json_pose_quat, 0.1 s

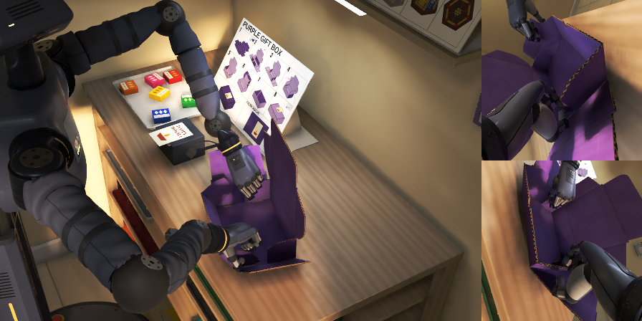R 489 -197 65, 41 -12 -90, 61 77 18, 14, tips 17 26 106, 17 67 108, 6 44 74, -10 40 66, -21 39 60. L 556 62 33, 44 4 -90, -5 100 2, 0, tips 18 -37 105, 20 -51 106, 6 -46 60, -10 -43 56, -22 -42 50. Base. Camera 264 -1206 1178, 16 77 -62, 98 -20 0
{"right": {"position": [0.489, -0.197, 0.065], "rotation": [0.219, 0.337, 0.915, 0.017], "gripper": 0.014, "thumb": [0.017, 0.026, 0.106], "index": [0.017, 0.067, 0.108], "middle": [0.006, 0.044, 0.074], "ring": [-0.010, 0.040, 0.066], "little": [-0.021, 0.039, 0.060]}, "left": {"position": [0.556, 0.062, 0.033], "rotation": [0.228, -0.024, 0.973, 0.017], "gripper": 0.000, "thumb": [0.018, -0.037, 0.105], "index": [0.020, -0.051, 0.106], "middle": [0.006, -0.046, 0.060], "ring": [-0.010, -0.043, 0.056], "little": [-0.022, -0.042, 0.050]}, "base": [0.000, 0.000, 0.000]}

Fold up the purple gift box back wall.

{"right": {"position": [0.496, -0.192, 0.059], "rotation": [0.212, 0.324, 0.922, 0.010], "gripper": 0.007, "thumb": [0.017, 0.034, 0.104], "index": [0.018, 0.060, 0.105], "middle": [0.006, 0.044, 0.071], "ring": [-0.010, 0.040, 0.064], "little": [-0.021, 0.039, 0.058]}, "left": {"position": [0.559, 0.065, 0.018], "rotation": [0.222, -0.023, 0.975, 0.018], "thumb": [0.021, -0.058, 0.092], "index": [0.023, -0.032, 0.092], "middle": [0.006, -0.044, 0.063], "little": [-0.021, -0.041, 0.051]}}
